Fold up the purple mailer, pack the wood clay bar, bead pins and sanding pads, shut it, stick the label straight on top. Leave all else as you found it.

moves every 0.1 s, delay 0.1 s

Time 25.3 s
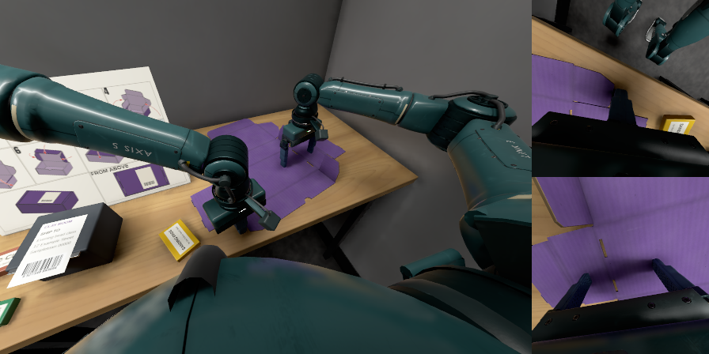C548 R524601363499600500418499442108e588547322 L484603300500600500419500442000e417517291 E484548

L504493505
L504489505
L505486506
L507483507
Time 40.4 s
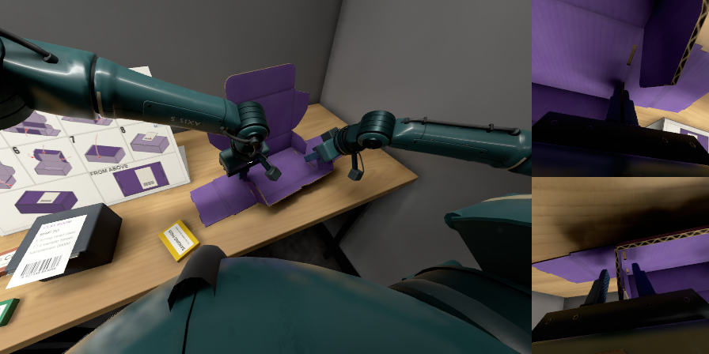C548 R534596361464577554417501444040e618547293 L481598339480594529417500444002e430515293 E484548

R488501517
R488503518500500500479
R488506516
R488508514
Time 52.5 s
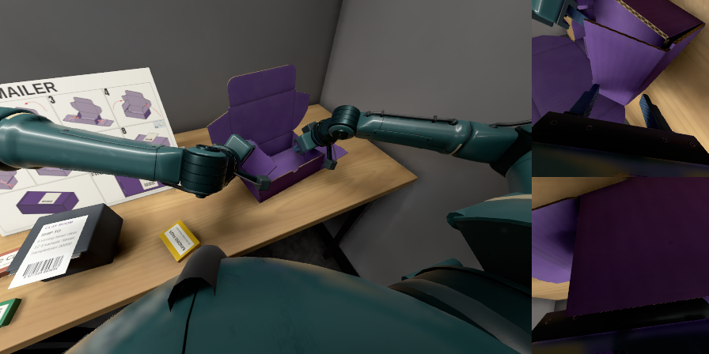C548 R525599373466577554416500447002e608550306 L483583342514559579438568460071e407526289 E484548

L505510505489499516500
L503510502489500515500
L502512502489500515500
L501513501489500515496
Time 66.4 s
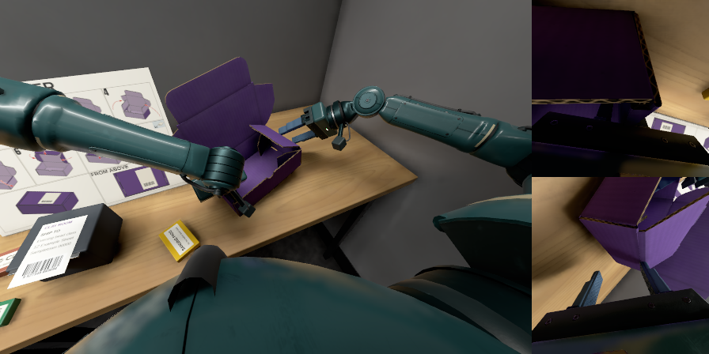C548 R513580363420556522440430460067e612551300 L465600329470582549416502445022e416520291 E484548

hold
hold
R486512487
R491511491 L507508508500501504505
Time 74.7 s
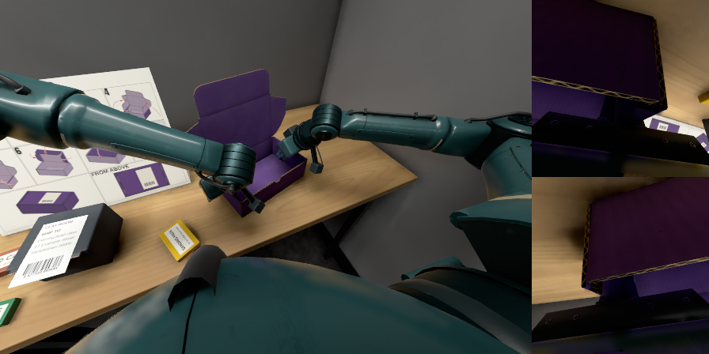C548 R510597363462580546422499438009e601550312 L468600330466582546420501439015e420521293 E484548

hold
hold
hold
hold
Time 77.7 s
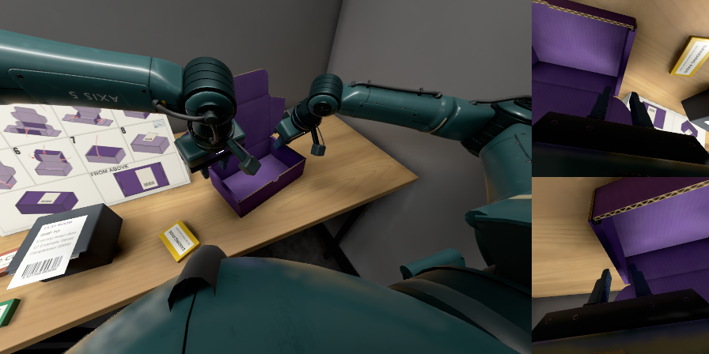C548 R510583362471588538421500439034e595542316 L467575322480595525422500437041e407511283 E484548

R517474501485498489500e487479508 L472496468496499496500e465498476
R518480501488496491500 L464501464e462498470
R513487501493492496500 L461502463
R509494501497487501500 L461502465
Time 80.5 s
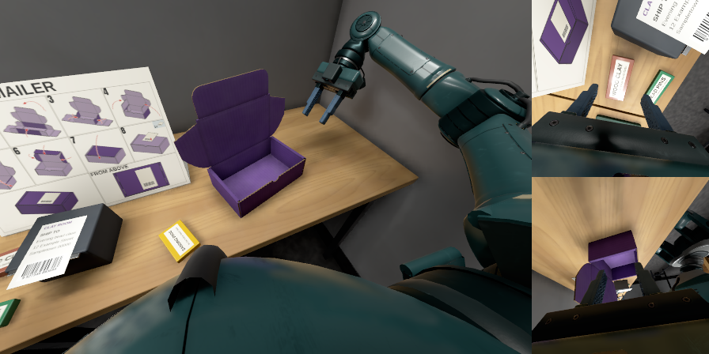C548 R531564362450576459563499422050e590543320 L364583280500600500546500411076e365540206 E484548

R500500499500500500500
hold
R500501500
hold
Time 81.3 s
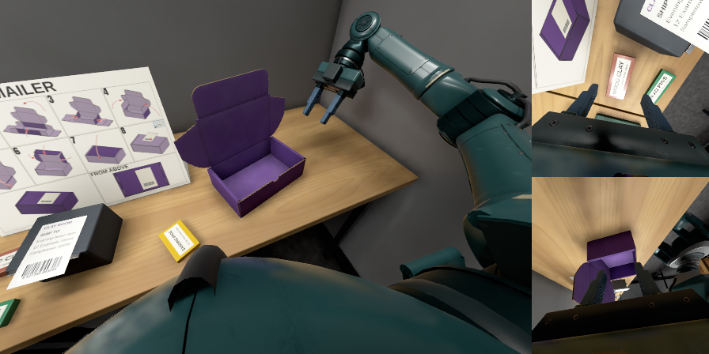C548 R531565362450576459563499422050e590544320 L364582280500600500546500411076e365540206 E484548

L500500500
L500502501
L501511501
L501522502500500499490
L501531502
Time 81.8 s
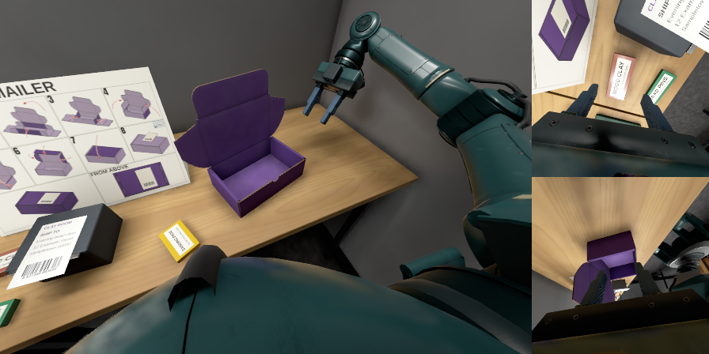C548 R531565362450576459563499422050e590544320 L364585280500600500546500411076e365540206 E484548

L500534502500501500500
L500528502
L500520501
L500514500
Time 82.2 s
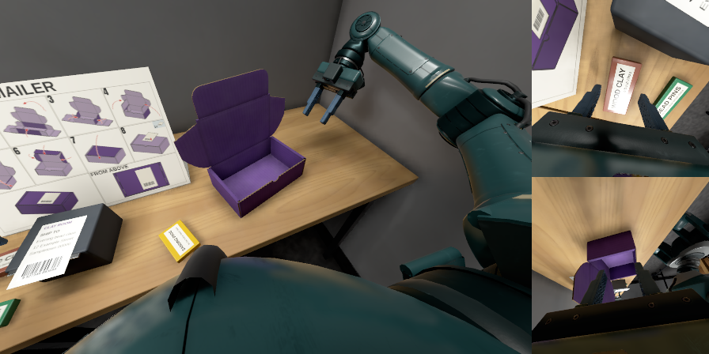C548 R531565362450576459563499422050e590544320 L364598281500600500545500411066e365541206 E484548

L500512499
L500507500
hold
hold
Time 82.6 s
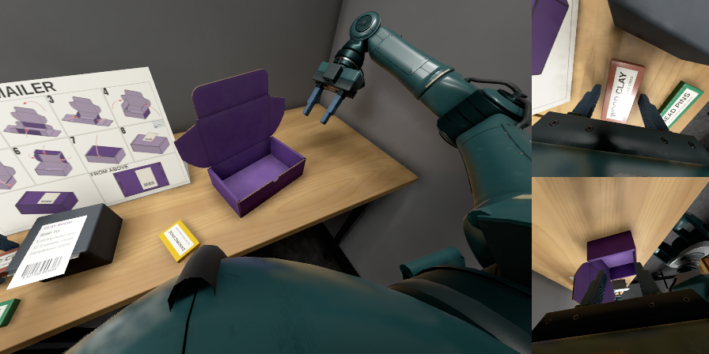C548 R531565362450576459563499422050e590544320 L365602281500600500545500411066e365541206 E484548

L500500500500500500481
hold
hold
hold
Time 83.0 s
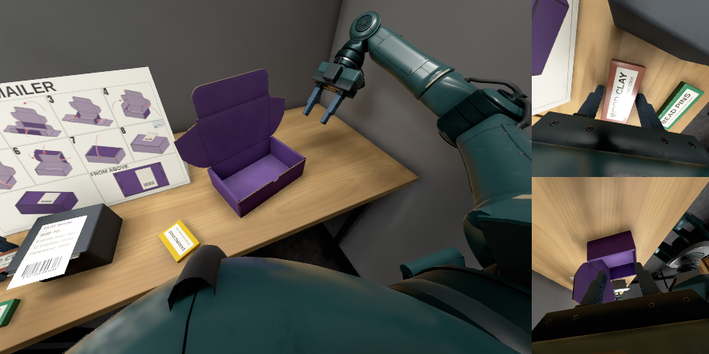C548 R531565362450576459563499422050e590544320 L364602281500600500545500411050e365541206 E484548

L500498500
L500489500
L500478500
L500463500
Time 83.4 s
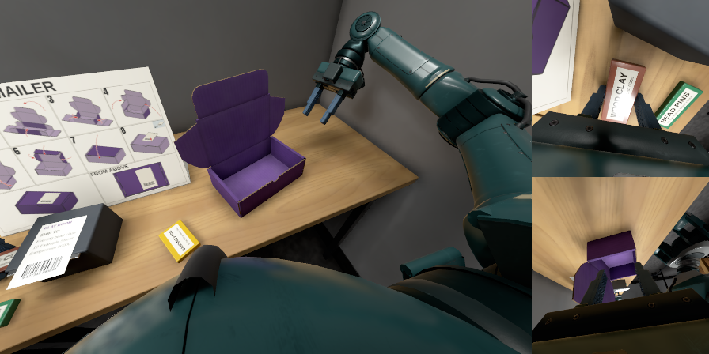C548 R531565362450576459563499422050e590544320 L365599281500600500545500411050e365541206 E484548

L501451501
L504447502500501500500
L509452502500504499500
Re501500500 L519467503500510499500e499490508
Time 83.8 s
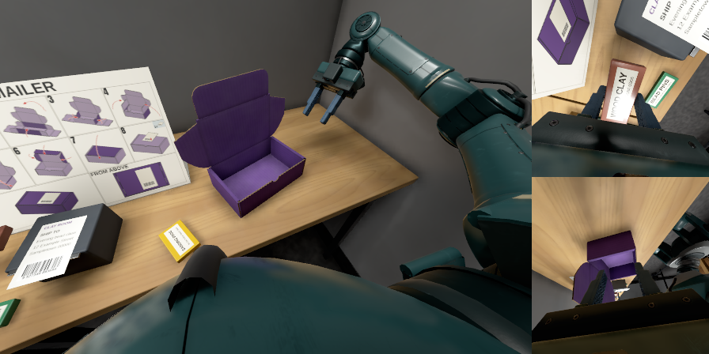C548 R531565362450576459563499422050e590544320 L365579281500600500544500410050e365539208 E484548

L528481505500516500500e500491509
R500500500e501497500 L534492507500520500500e500490510
L535499507500520500500e499493511
L535501507500520500500
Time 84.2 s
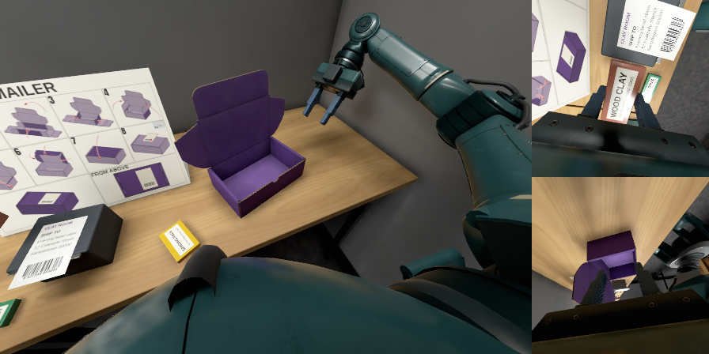C548 R530565362450576459563499423050e590543320 L377572283500600500522500402050e365535212 E484548

L536503507500520500500
L536502508500520500500
L536502507500519499500
L536501507500519499500
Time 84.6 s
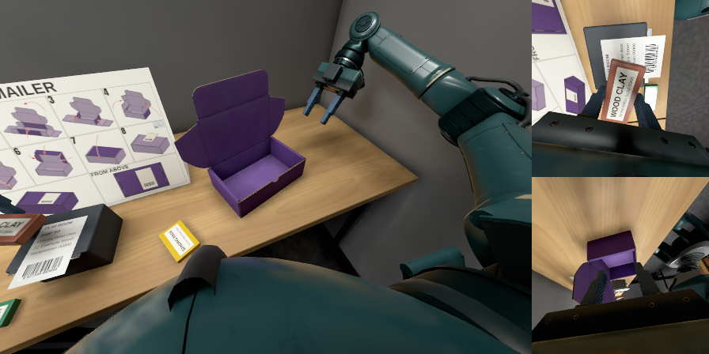C548 R531565362450576459563499422050e590543320 L392573286500600500493500400050e364532219 E484548

L536501507500520499500
L536502507500520500500e503488524
L536502507500519500500e504485524
L536501507501519500500
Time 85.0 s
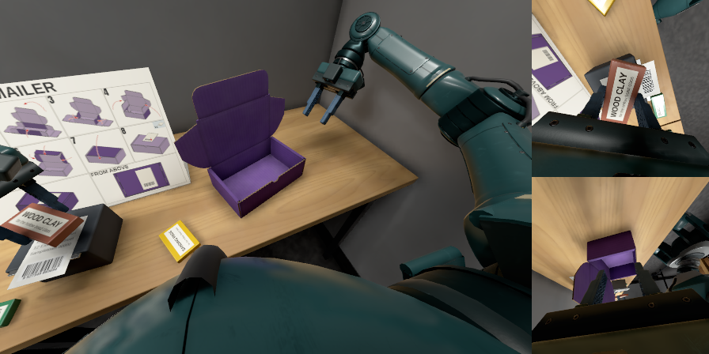C548 R531565362450576459563499422050e590543320 L408574289500600500465500406050e366527229 E484548

L536501507501520499500
L536502507500520499500
L536502507500520500500
L536502507500520500500
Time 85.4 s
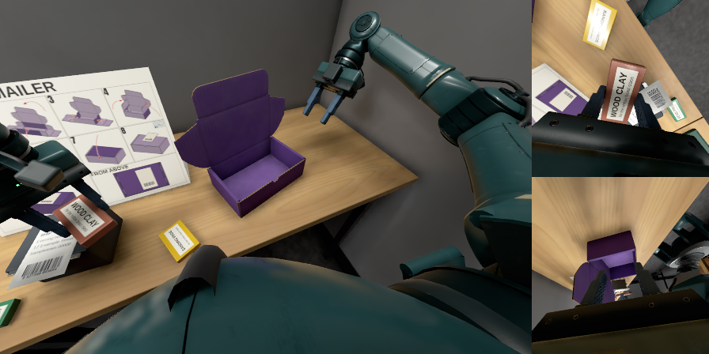C548 R531565362450576459563499422050e590543320 L423575292500600500440500420050e369523241 E484548

L537501508500518500500
L541501512500512499500e520487538
L545502518500505499500e526485543
L546502525
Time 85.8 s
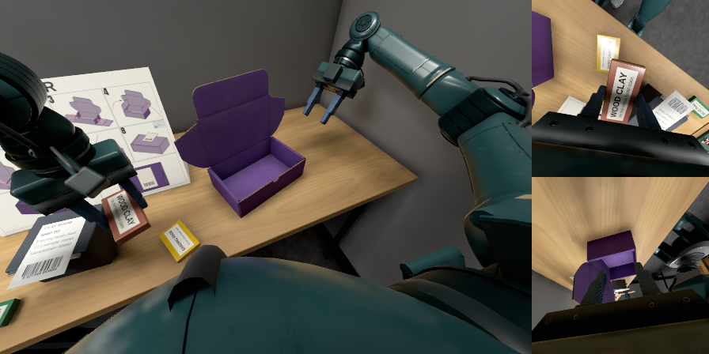C548 R531565362450576459563499422050e590543320 L439575296500600500424500435050e377517258 E484548

L545502531
L544502535
L543502537501500500500
L542502537e543498535
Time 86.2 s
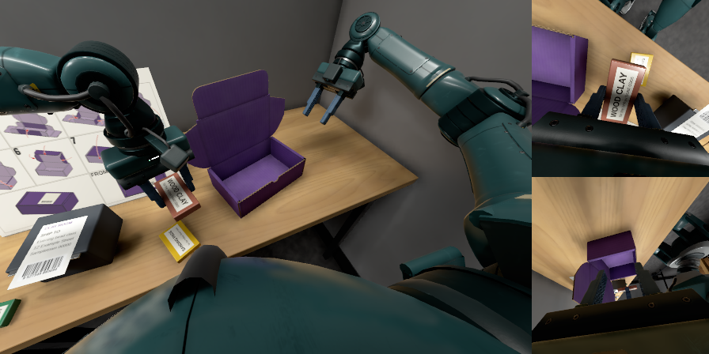C548 R531565362450576459563499422050e590543320 L458577309500600499423500436050e394516277 E484548

L542502537e544499531
L542502537e545502528
L540502536e545506525
L534502532e540506519
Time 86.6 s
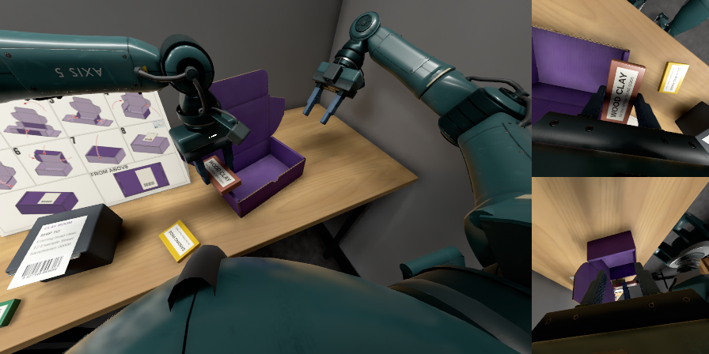C548 R531565362450576459563499422050e590543320 L476578324500600500423500436050e413517289 E484548

L526501525e532504513
L514500514
hold
hold
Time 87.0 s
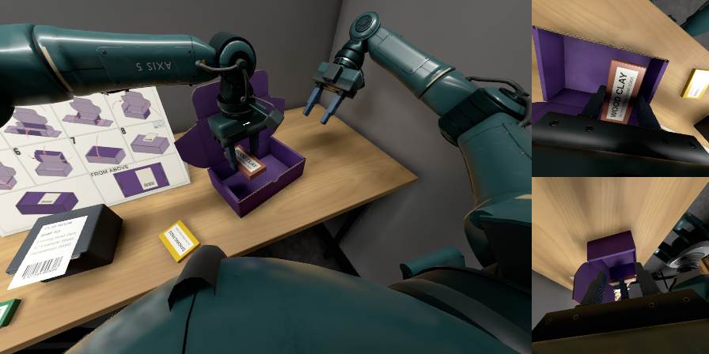C548 R530565362450576459563499422050e590543320 L486578332500600500423500436050e422518292 E484548

hold
hold
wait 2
L499500501
hold
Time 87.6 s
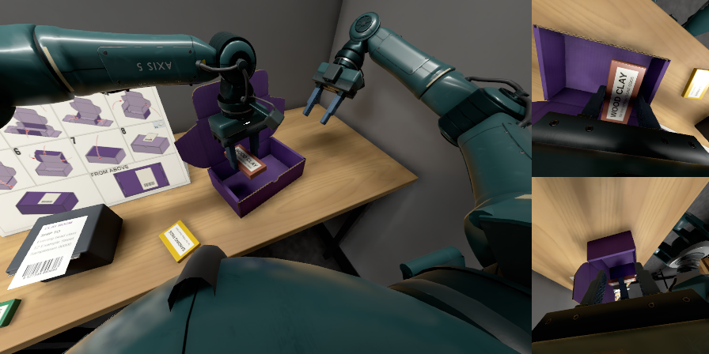C548 R531565362450576459563499422050e590543320 L486578332500600500424500436050e422518292 E484548

hold
hold
L499512499
L498526499
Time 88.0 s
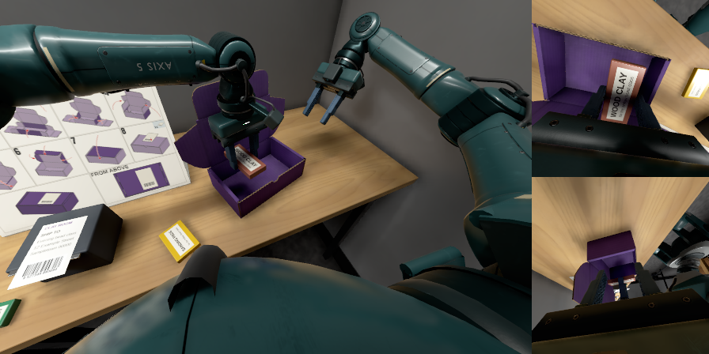C548 R531565362450576459563499422050e590543320 L485578332500600500424501436050e422519293 E484548

L498539499
L500542500
L501535500
L500524500
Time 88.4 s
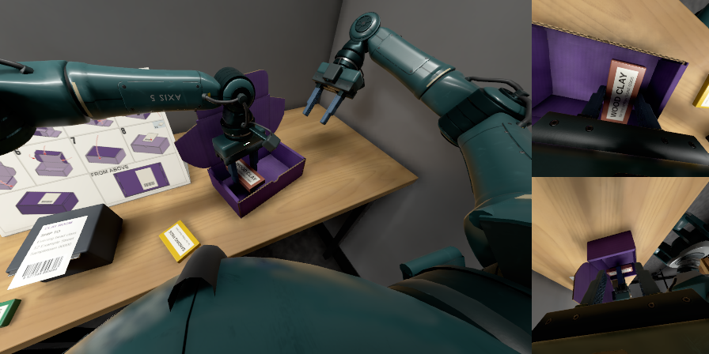C548 R531565362450576459563499422050e590543320 L485594332500600500424500436050e421527295 E484548

L500515500
L500511499500500500510
L500506500
hold
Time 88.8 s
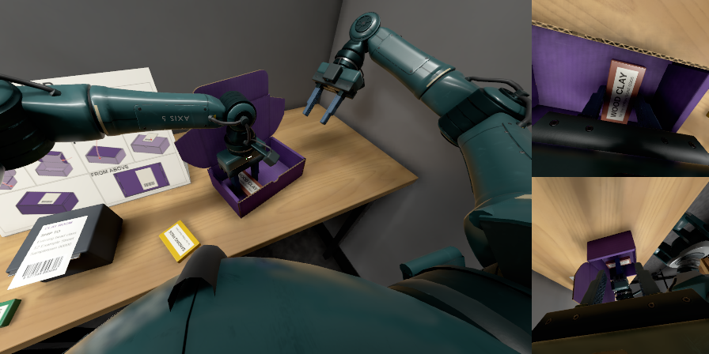C548 R531565362450576459563499422050e590543320 L485601332500600500424500435055e422530295 E484548

hold
L500498500
L500486500
L500472500
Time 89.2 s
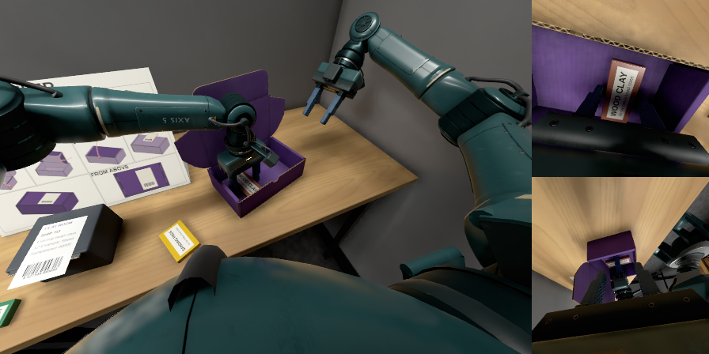C548 R531565362450576459563499422050e590543320 L485599332500600500424500435060e421529295 E484548

L500458500
L499450499
L492450494e492472489
L484456487
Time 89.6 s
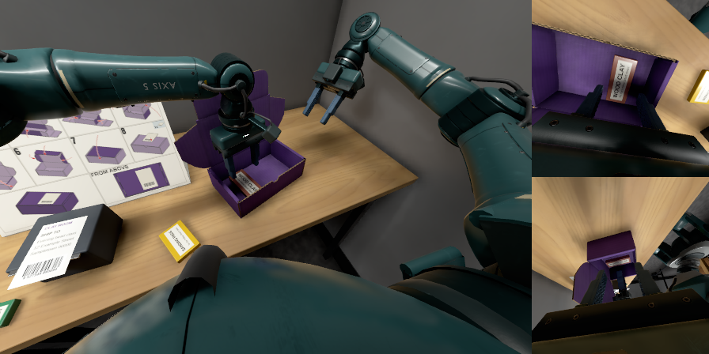C548 R531565362450576459563499422050e590543320 L484580331500600500424501436060e420519292 E484548

L473472477
L465487470
L460498466499498500500
L459502465499495500506
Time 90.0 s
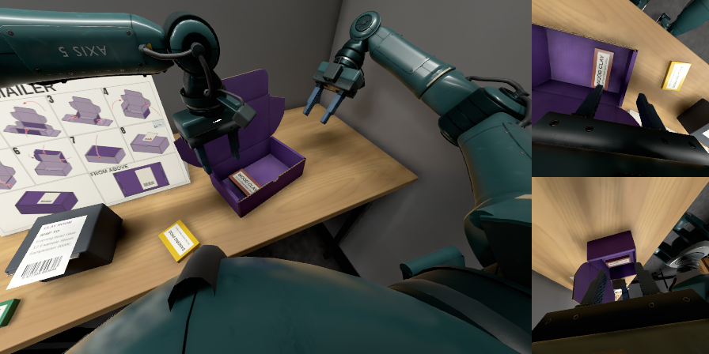C548 R531564362450576459563499422050e590543320 L470572320500600501424501435060e404514283 E484548

L459504465499490500500e458498468
L458503465500486500500
L458503465500484500500
L458503465499484500500
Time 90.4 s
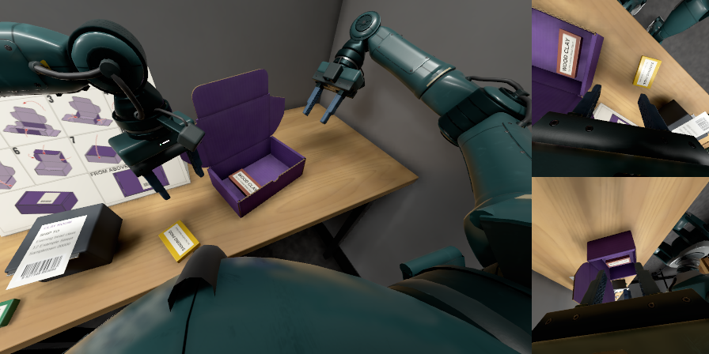C548 R531564362450576459563499422050e590543320 L453573305501600501437501422066e387514268 E484548

L458503467499484500500
L457502468499484501500e469508453
L455502469499484501500e472510449
L454501471499484500500e475514445
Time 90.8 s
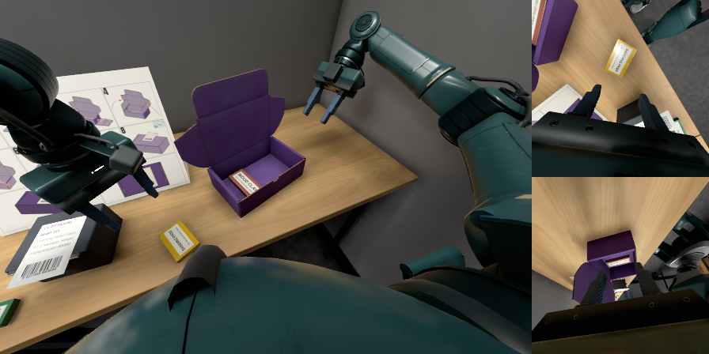C548 R531565362450576459563499422050e590543320 L434574292500600501457501410066e373518248 E484548

L453501472499484500500
L453500472499484500500
L453500472499484501500
L452500473499484501500
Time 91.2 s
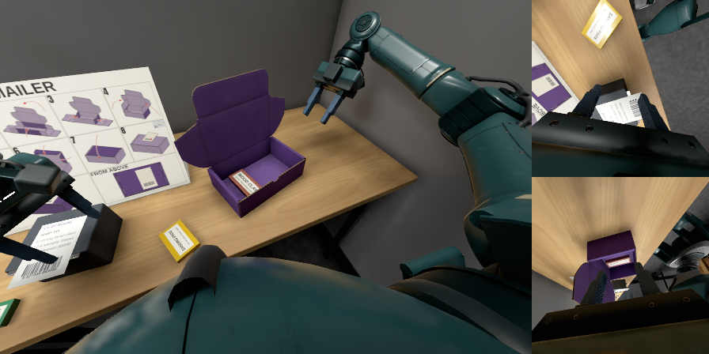C548 R531565362450576459563499422050e590543320 L415574280501600500479501402066e365528224 E484548

L452501473499484501500
L452502472500484501500
L453505472500484501500
L453509473499484501500
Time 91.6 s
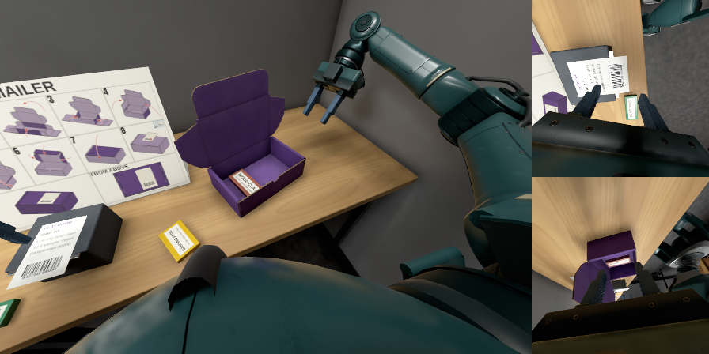C548 R531564362450576459563499422050e590543320 L396575269501600501502501400066e366541202 E484548

L454515474499484500500
L457520475499484500500e515526467
L464520479499486501500e514517471
L473516484499490501500e511506478
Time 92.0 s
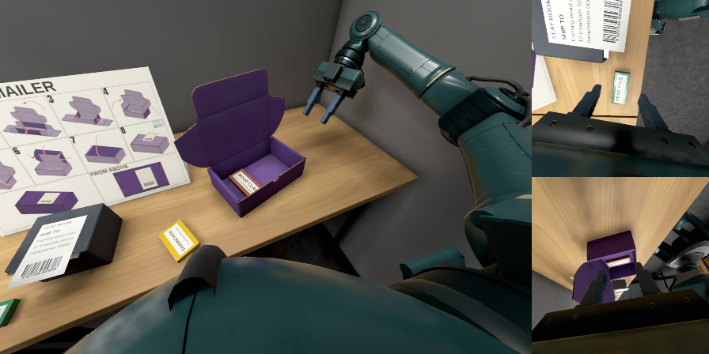C548 R531565362450576459563499422050e590543320 L378582259501600500524500403066e372551188 E484548

L484508491500495501500e506499489
L494503497500498501500e502500496
hold
hold
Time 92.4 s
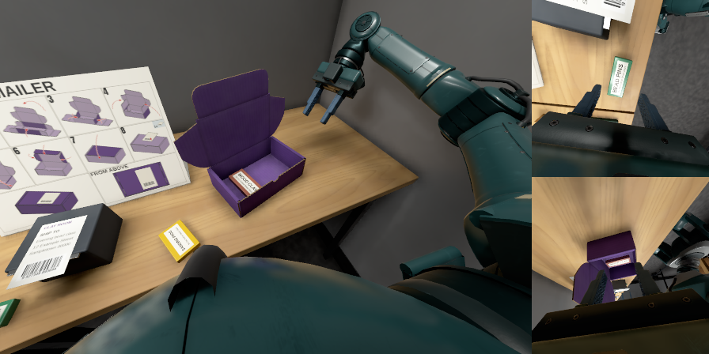C548 R531565362450576459563499422050e590543320 L374584256500600500529500404066e374551184 E484548

hold
hold
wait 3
L501510502500500500490
L502521503
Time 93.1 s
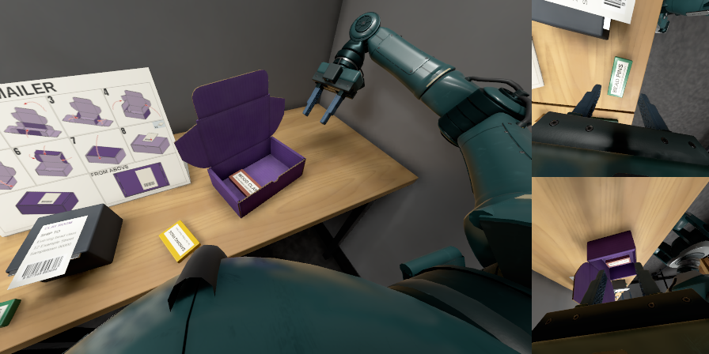C548 R531565362450576459563499422050e590543320 L375586257500600500529500404065e374551184 E484548

L502529504500501500500
L501530503
L501525502
L501518500
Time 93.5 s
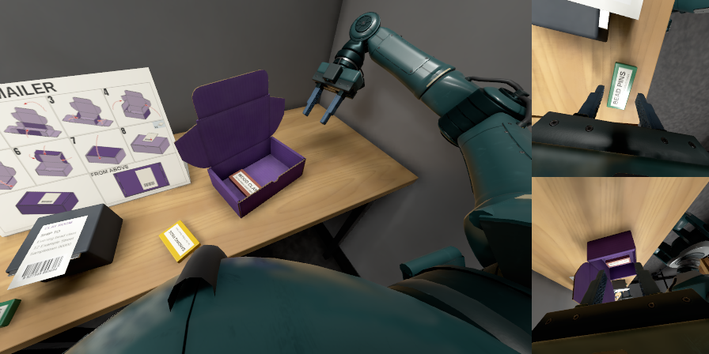C548 R531565362450576459563499422050e590543320 L375597258500600500528500404056e374550183 E484548

L500513500
L500511500
L500507500
L500503500
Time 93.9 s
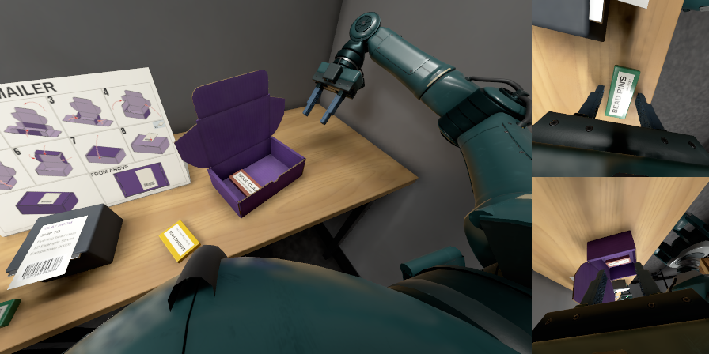C548 R531565362450576459563499422050e590543320 L375602258500600500528500404056e374550183 E484548

hold
L500500500500500500481
hold
hold
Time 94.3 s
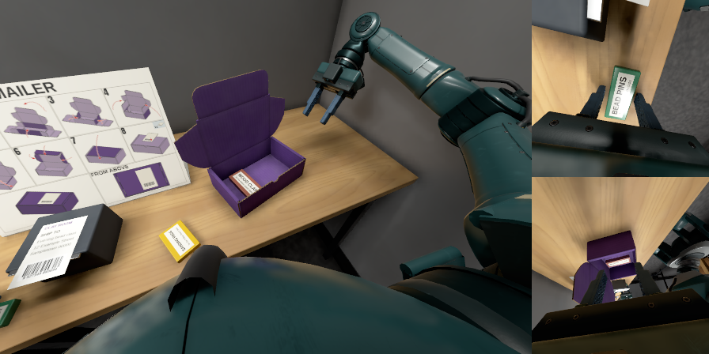C548 R531565362450576459563499422050e590543320 L375602258500600500528500404043e374550183 E484548

hold
L500498500
L500490500e500504501
L500479500e499503503
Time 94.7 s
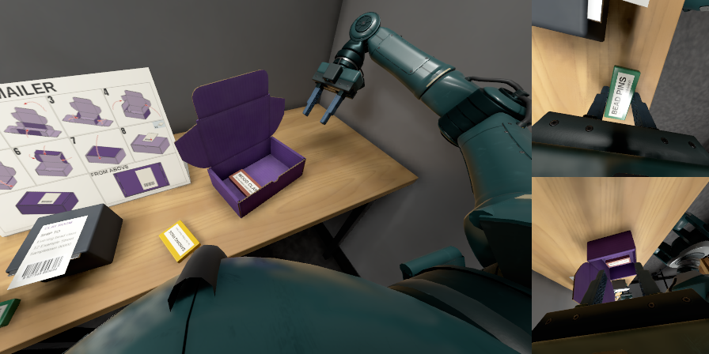C548 R531565362450576459563499422050e590543320 L375601258500600500528500404040e374550183 E484548

L500464501e497501506
L500453501e495499509
L503448502500501500500e493496512
L508452504500504500500e491491516
